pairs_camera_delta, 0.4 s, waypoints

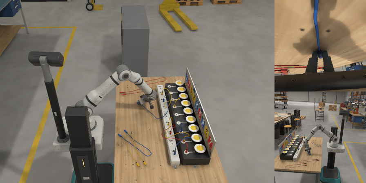R 20 99 2253, -45 30 84, -73 41 -54, 12. Base. Camera 1480, 1 -79 -62

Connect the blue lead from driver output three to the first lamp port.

position x=+4 y=-19 z=-12 rotation rx=-0.7 ry=+0.1 rz=-0.5 grip=-12
